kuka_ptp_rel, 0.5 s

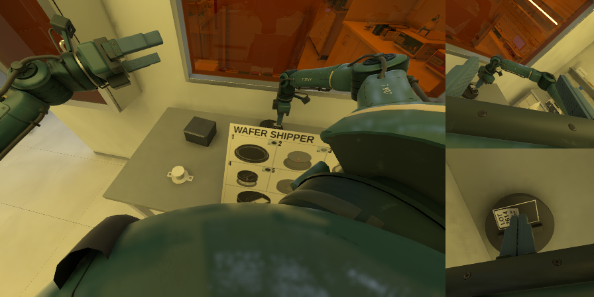R joints 87 69 -117 59 -76 71 -56, 416 -592 912, -11 0 -99, -69 72 8, 0. L joints 74 21 -65 87 -35 33 -33, 488 -128 1288, -3 -100 9, -84 8 54, 110. Torso joints 484. Base. Head -34 51. Camera 93 -43 1407, 53 -35 -77, -56 -83 0

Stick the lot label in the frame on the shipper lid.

R: PTP_REL {A1 -1.73, A2 -0.34, A3 -0.06, A4 0.26, A5 0.34, A6 -1.79, A7 0.46}
R: GRIP(0.4)
